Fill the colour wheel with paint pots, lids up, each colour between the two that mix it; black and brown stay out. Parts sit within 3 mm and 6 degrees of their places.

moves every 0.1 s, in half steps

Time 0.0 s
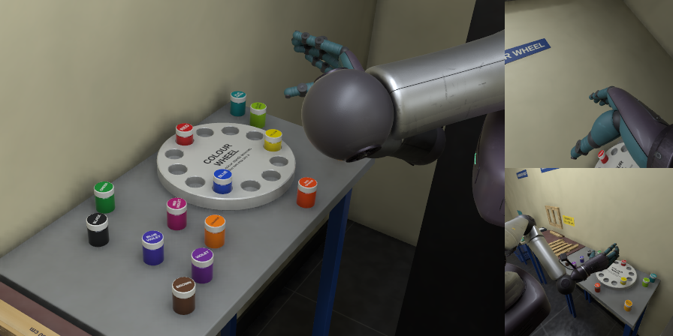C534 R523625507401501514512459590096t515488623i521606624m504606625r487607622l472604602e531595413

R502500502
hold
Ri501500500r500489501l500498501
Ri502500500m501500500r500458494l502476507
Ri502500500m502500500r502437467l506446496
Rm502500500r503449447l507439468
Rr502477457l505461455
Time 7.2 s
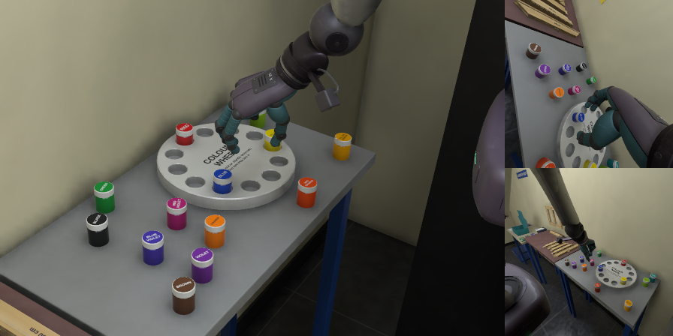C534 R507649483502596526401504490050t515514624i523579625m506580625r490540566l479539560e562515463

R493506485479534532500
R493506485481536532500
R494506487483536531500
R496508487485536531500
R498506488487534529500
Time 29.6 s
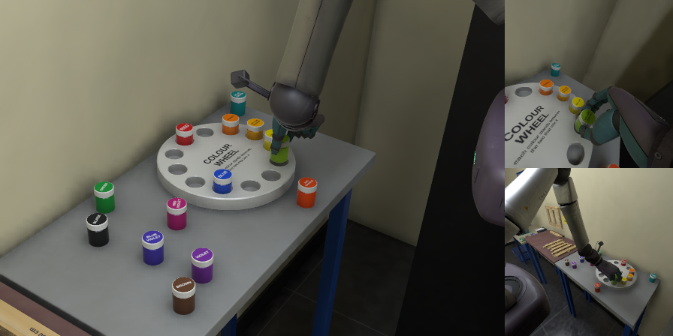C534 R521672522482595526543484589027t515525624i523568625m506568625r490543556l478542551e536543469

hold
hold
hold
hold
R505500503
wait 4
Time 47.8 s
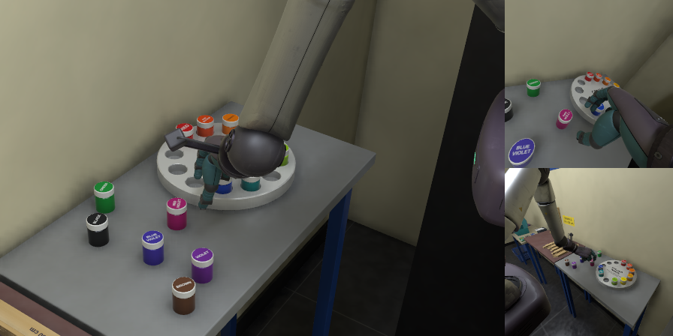C534 R486669476474595516494482598050t515514625i524579625m506579625r490540564l478540558e534542448

R417504399497502505500r500500502l501500501
R419506403497502505500
R432508417
R446508435496500503500l500499501
R466510455
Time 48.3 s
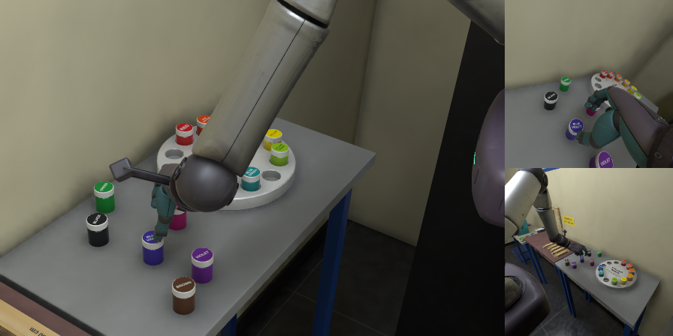C534 R471670458472595515495483598050t515514625i524579625m506579625r490540566l479539560e531550442

R479508475498500502500
R492508487
hold
hold
hold
R502498502
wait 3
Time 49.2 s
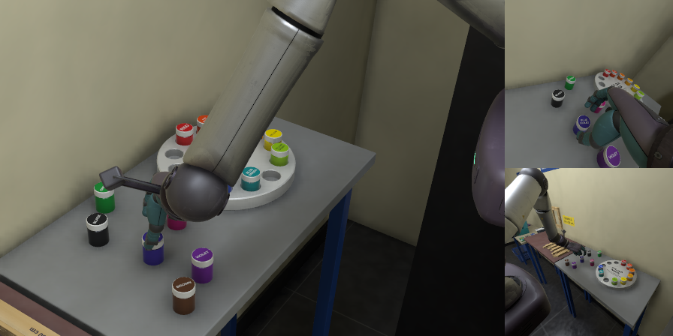C534 R469672456471595514495484599050t515514625i524579625m506579625r490540566l478539560e530553440

R502496502
hold
hold
R502498502
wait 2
R503516508
R507532515
R507548515498500500500
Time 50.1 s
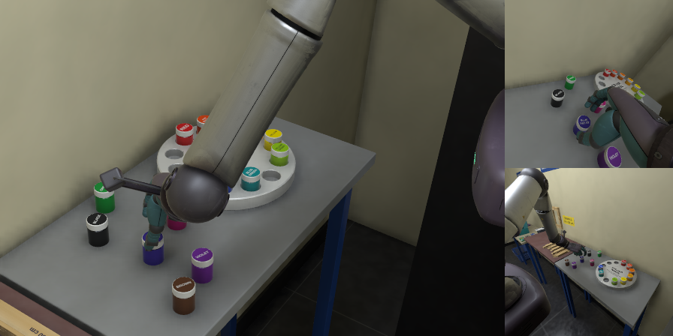C534 R469673456471595514495484599050t515514625i524579625m506579625r490540566l478539560e529554441

R506550511t500506500i500494500m500494500
R505538505t500512500i500488500m500488500
R502522502t500512500i500488500m500488500
Rt500501500i500499500m500499500
Rt500506498i499497499m500497498r500500499l500500499
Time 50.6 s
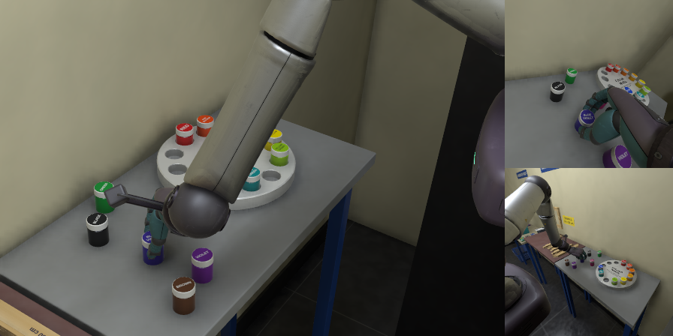C534 R469680458471595514495484599031t515524625i524569626m506569626r490540566l478539560e527559441

Rt501512497i499494499m500495498r500500497l501500497
Rt501516496i499491498m500492497
Rr500500497l501501497
Ri499492498m500492498r500500497l501500497
R504488501m500493498l501500498
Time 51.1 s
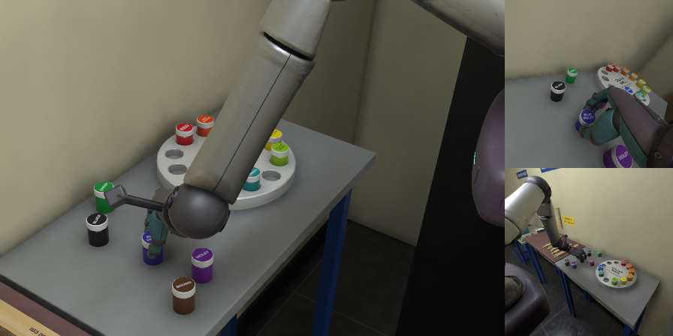C534 R469681457471595513495485599028t515525624i524568625m506568625r490540562l479540556e527560441

R505468503500498500500r500500497l500500498
R507440519500492500500t501515496l500500498
R517416548500482500500
R527414584500472500500r500501498l500501498
R537432615500466500500
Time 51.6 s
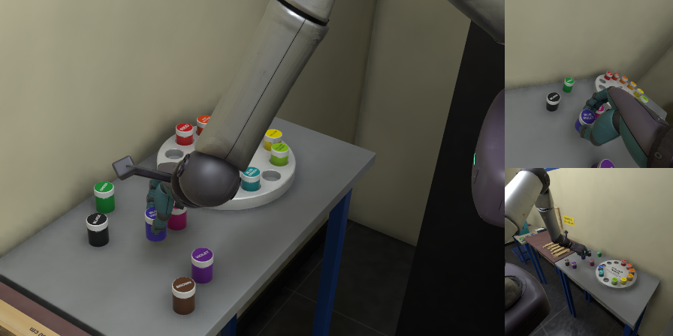C534 R471670463470595511487484598027t515525624i524568625m506568625r490540559l479540553e531548445

R545458634500462500500
R548480642500462500500r500501499l500501499
R550494643500462500500
R550504641500464500500
R546516620500470500500r499501499l500501499
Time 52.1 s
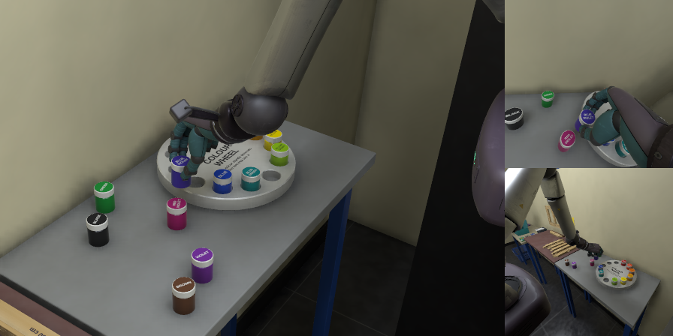C534 R479665491468595503462484591027t515525624i524568625m506568625r490541557l478541551e538538460

R534526589500478500500
R521532551500486500500
R511530525
R503524508
R502516502
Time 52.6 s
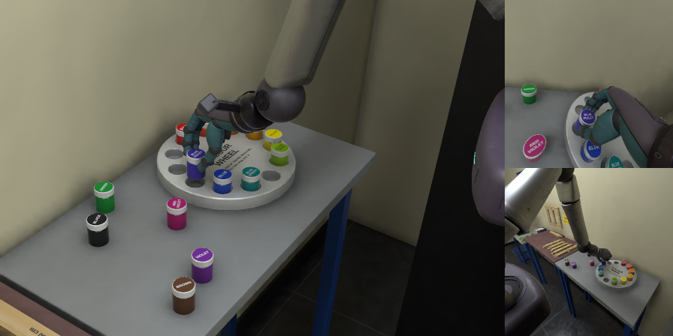C534 R483671503468595500453484587027t515525624i524568625m506568625r490542556l478542551e538542473

R500510500
hold
R502504500
hold
hold
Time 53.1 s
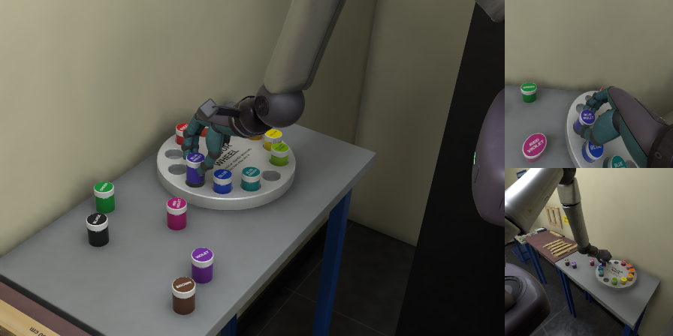C534 R483672503468595500453484587027t515525624i524568625m506568625r490542556l478542551e537544474

hold
hold
R502500502498500498500
R500502500495500497500
R500506500
R502510500
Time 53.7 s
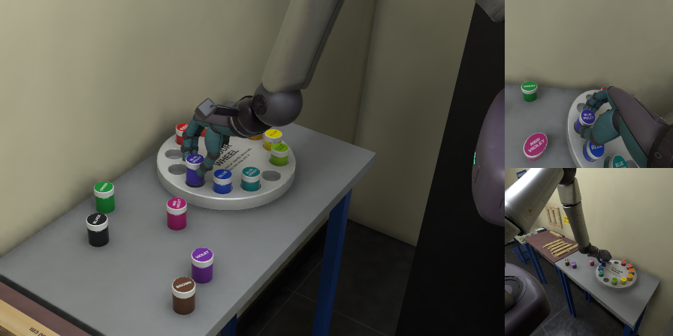C534 R483673503470595498453486587027t515525624i524568625m506568625r490542556l478542551e537544474

R502516500
R502520502
R502518502
R502516502
hold
